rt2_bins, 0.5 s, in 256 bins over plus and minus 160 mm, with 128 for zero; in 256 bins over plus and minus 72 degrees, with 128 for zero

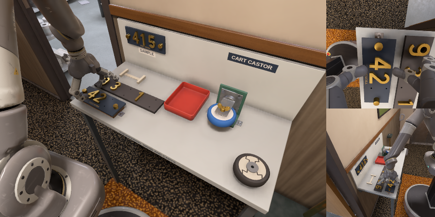R 506 217 53, 2 0 -100, 98 -21 2, 56, tips 0 -42 162, 30 108 170, 0 37 163, -30 113 167. Base. Camera 26 -304 597, 64 27 -72, 35 -93 -4

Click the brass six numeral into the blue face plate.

0 177 140 136 128 129 128 161 128 128 128 128 136 122 128 129 129 128 132 125 128 128 128
